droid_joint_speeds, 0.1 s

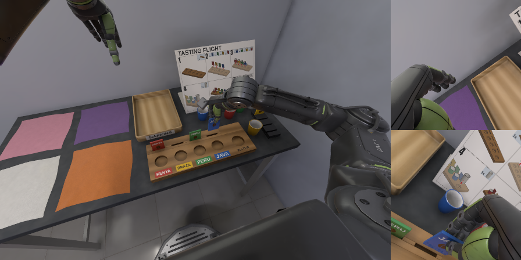R joints 62 58 -61 124 47 -83 61, 468 -227 126, 0 -1 -100, 100 -2 0, 0, tips 14 39 124, 25 53 126, 5 54 125, -10 43 56, -22 42 51. L joints 103 15 -65 73 62 -99 51, 588 52 372, 0 0 -100, -100 0 0, 96, tips 15 12 123, 21 -106 124, 4 -106 125, -13 -107 122, -28 -104 102. Torso joints 438. Base. Head -18 50. Camera 97 -25 552, 61 -20 -77, -31 -95 0

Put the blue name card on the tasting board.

[-0.15, 0.00, -0.07, -0.01, -0.17, 0.11, 0.05, 1.00, 0.000, 0.000, 0.000, 0.000, 0.000, 0.000, 0.000, 0.000, 0.000, 0.000, 0.000, 0.000, 0.000, 0.000, 0.000, 0.00, 0.00, 0.00, 0.00, 0.00, 0.00, 0.00, 0.00, 0.000, 0.000, 0.000, 0.000, 0.000, 0.000, 0.000, 0.000, 0.000, 0.000, 0.000, 0.000, 0.000, 0.000, 0.000, 0.000, 0.000, 0.000, 0.00, 0.00, 0.00]
